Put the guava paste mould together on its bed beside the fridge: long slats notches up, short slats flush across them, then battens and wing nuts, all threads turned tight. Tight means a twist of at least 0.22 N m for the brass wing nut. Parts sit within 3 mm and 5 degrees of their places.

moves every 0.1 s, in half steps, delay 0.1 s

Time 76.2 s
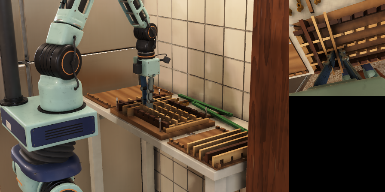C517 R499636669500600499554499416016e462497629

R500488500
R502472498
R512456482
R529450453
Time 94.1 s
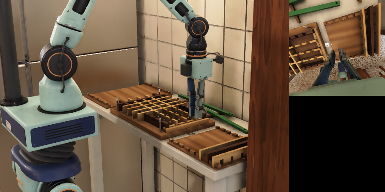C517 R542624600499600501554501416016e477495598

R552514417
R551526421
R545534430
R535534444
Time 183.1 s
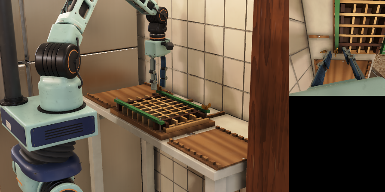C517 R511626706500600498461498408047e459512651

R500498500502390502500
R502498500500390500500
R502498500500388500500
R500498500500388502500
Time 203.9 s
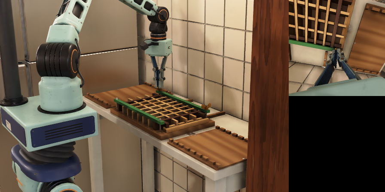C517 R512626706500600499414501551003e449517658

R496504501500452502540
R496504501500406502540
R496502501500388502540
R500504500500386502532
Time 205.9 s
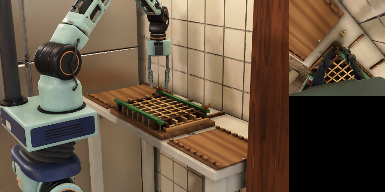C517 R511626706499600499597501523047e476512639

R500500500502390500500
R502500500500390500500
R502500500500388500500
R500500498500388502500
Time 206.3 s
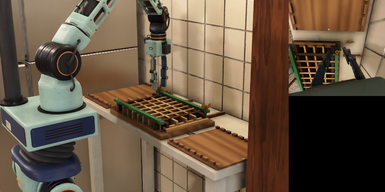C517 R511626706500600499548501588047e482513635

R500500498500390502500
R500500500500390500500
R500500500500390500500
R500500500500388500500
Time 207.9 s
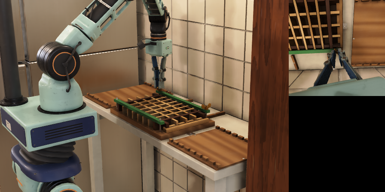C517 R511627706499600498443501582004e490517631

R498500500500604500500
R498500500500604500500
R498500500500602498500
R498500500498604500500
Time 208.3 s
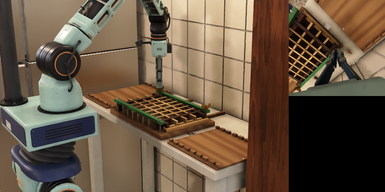C517 R511627706499600500516501599003e485514634

R498500500498604500500
R498500500498602500500
R498500500498602500500
R496500499498604500500
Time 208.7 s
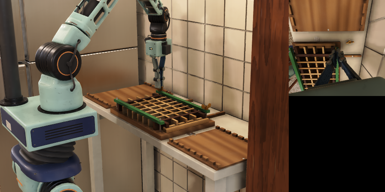C517 R511627706499600499586501551003e479512637

R496500499498604500500
R496500499498604500500e467494521
R496500499498602500500
R496500499498602500500
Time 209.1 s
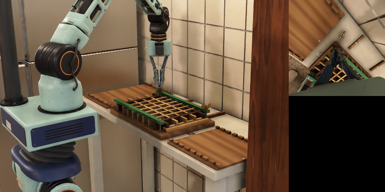C517 R512626706500600500597500476003e473511641

R494500499498602500500
R494500499498604500500
R494500499498602502500
R494500499500604502500
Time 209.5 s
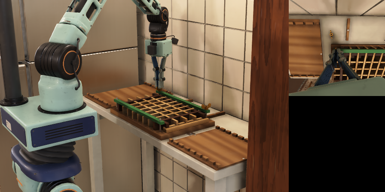C517 R512626706501600499560499420003e467511645

R494500499500602502500
R492500498498602502500
R492500500498602502500
R492502500498602500500
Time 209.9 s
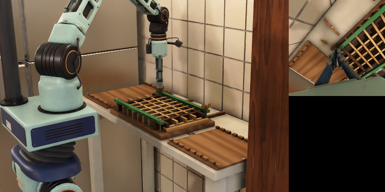C517 R512626706500600499479499402003e462511648

R492502500500604500500
R492502500500606500500
R492502500498598500500
R492502500498562502500
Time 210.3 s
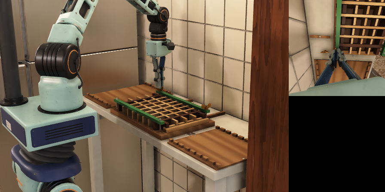C517 R512626706501600499424500435005e457513652

R492502500500526502500
hold
hold
R494502501500504502513
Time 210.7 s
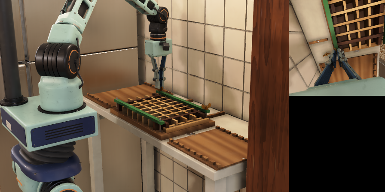C517 R512626706501600499418500443007e457513652

hold
hold
hold
R500500500
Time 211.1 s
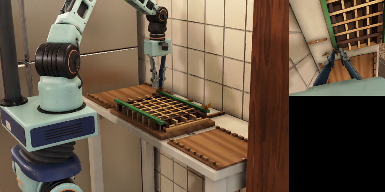C517 R511626706500600499417499444020e456513653

R501488496
R506474493500498500500
R518472475500486500500
R528480457500472500500
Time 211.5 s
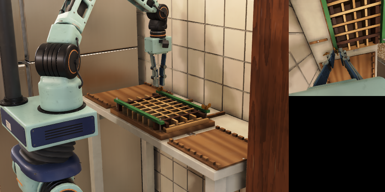C517 R513621702500600499421499438020e457511650

R534488448500464502500
R535494446500464502500
R535500446500464500500
R535500444500464500500
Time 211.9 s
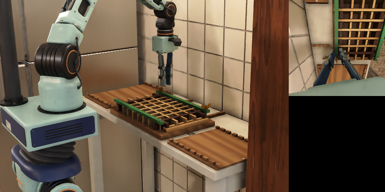C517 R520620692500600499438499421020e462507643

R535500446500464500500
R537500447500464500500
R535500444498466500500
R537500445498466500500
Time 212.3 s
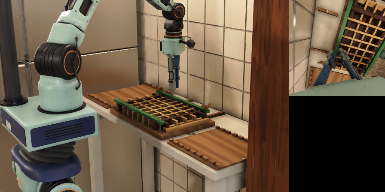C517 R528620680500600499461499408020e466504637

R535500444500464500500
R537500445500464500500
R537498445500464500500
R535500444500464500500
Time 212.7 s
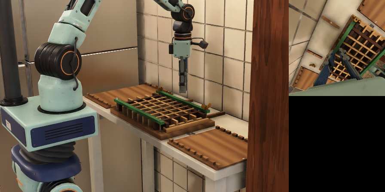C517 R536620667500600499491499400020e471503631

R535500444500464500500
R537500445500464500500
R537500447498464500500
R537500445498464500500
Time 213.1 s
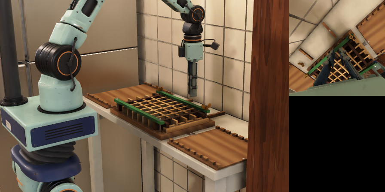C517 R543620656500600499515499401020e476502625

R535502446500466500500
R535504444500466500500
R529504453500470500500
R522504464500476500500
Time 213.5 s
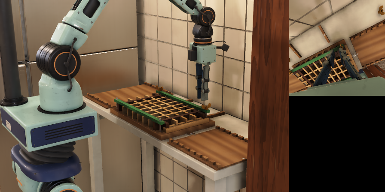C517 R550621645500600499539499408020e481503619

R512502482
R505502495
R500500500498500500500
R500500500
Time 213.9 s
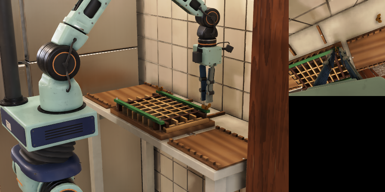C517 R552621642500600499544499410020e482503618

R500500502500500500500
hold
R500506500
R500510500
R498516500502502500500
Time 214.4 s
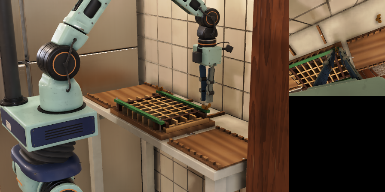C517 R552623642500600499544499410020e483504618

R498518502
R500516502
R500510502
R500506500
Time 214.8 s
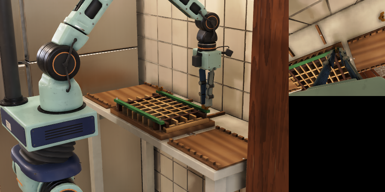C517 R552626643500600499543500410020e484505618

hold
hold
hold
R500500500500500500480
hold
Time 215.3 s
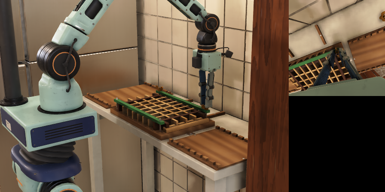C517 R551626643500600500543500410017e484505618

hold
hold
hold
hold
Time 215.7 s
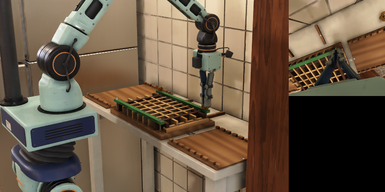C517 R552626642500600499543500410003e484505618

R500500502500522500500
R500500502500560500500
R500500502500586500500
R500500502500594500500e487506532
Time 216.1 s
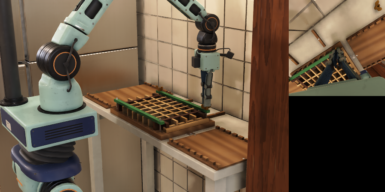C517 R552626642500600499499499400003e483505621

R498500502500596500500
R498500502500596502500
R498500502500596502500
R498500502500598500500
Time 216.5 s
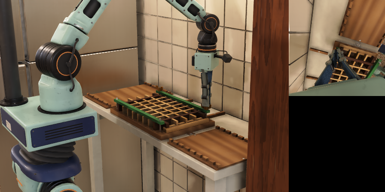C517 R552626642499600499434499425003e481507627

R498500502500598500500
R498500502500596502500
R498500502500596502500
R498502502500598500500
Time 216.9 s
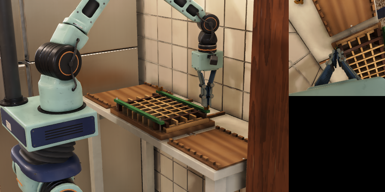C517 R552626642499600499401499486003e479509633

R497502503500578500500
R497500503500538502500
R497500503500512502500
hold
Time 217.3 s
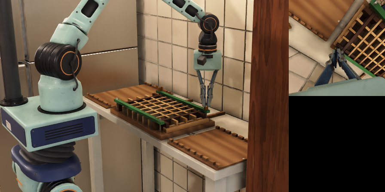C517 R552626642499600499401499510003e478510636

hold
R498502502498550500500
R497502503498596500500
R497502503498612502500
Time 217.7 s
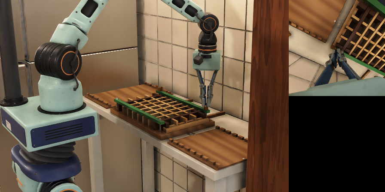C517 R552626642499600499409500543003e476511638

R497502503500608502500
R498502502500568502500
R498502502500528502500
hold
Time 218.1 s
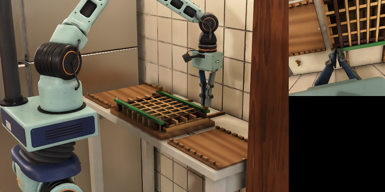C517 R552626642499600500440500580006e475514642

R498502502500506500500
hold
hold
R498502502500504502519
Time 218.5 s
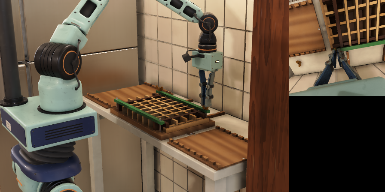C517 R552626642499600499441500580006e475513643

hold
hold
hold
R500502498500502500500
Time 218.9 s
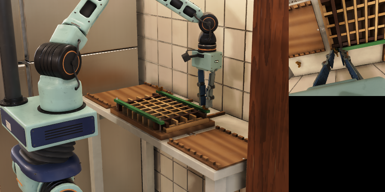C517 R551626643498600499442500581025e475514643

hold
R500496500
R500480498
R500466498500494500500
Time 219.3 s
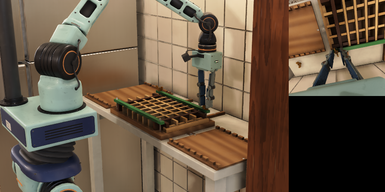C517 R551624643499600499442500582025e474513642

R500474500500460500500e494486488
R500490502502422500500e504486482
R502500500502406500500
R500500498500404500500
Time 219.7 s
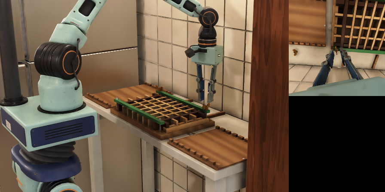C517 R551621643499600499408499538025e475510639

R500498500500402500500
R500500500502402500500
R502500500502404500500
R500500500502404498500
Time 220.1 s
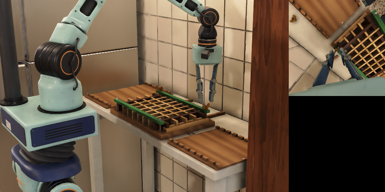C517 R552621643499600499406499466025e477507633

R500498500502404498500
R500498500500404500500
R500500500500402500500
R504500499500408500500
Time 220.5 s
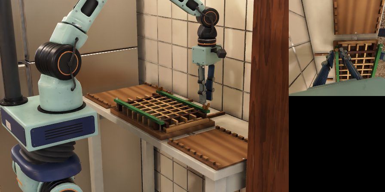C517 R551621643499600499445499417025e479505626

R517498481500434500500
R534496467500458500500
R547498455502466500500
R553500446500466500500
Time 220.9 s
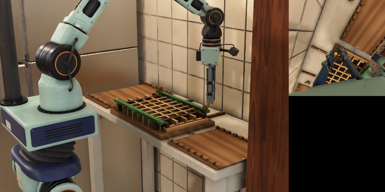C517 R559621635499600499484499401025e484506621

R556500443500464500500
R556500443500462500500
R556500445500464500500
R558500443500464498500
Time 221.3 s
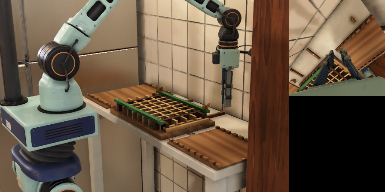C517 R570621624499600499509499400025e493510615

R558498443500462498500
R556500443500462498500
R556502445500464498500
R556506445500464500500
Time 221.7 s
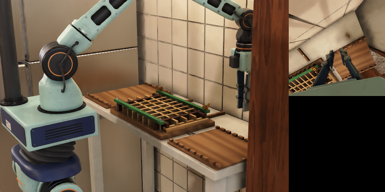C517 R582621612500600500536500407025e501517607

R553526448500464500500
R547550453500468498500
R537560463500476498500
R527554473500484498500
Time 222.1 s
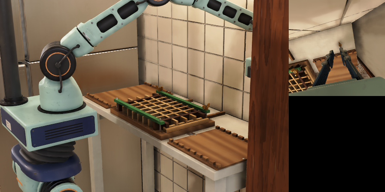C517 R592629602499600500557501418025e510528600

R515532487500492498500
R505510497
hold
hold
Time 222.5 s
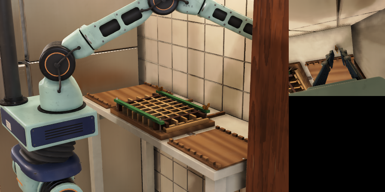C517 R594634601500600500560500420025e512531599

R500512500498500500485
R500524502
R499532504
R500530502500502500500
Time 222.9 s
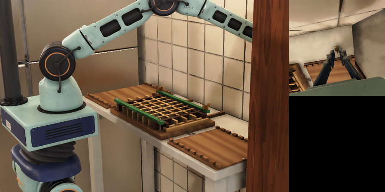C517 R594639601500600499560500420010e513533600

R500526500
R500518500
R500510500
hold
